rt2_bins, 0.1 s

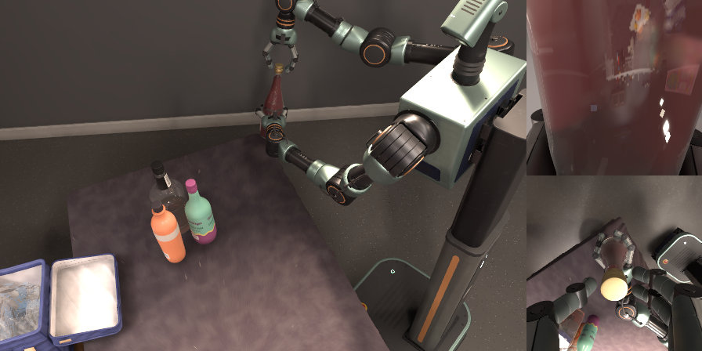R 675 5 317, 5 20 -98, -80 -58 -16, 41, tips 0 -29 145, 12 29 147, -12 29 147. L 716 13 125, 72 -68 -10, 69 70 18, 24, tips 0 25 143, 12 -16 143, -12 -16 143. Camera -261 962 1235, 50 -45 -74, -72 -69 -7

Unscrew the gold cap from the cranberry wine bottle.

0 128 128 128 128 128 128 184 128 131 127 128 125 127 128 125 127 128 128 128 128 128 128 237 128 128 128 128 128 128 128 128 128
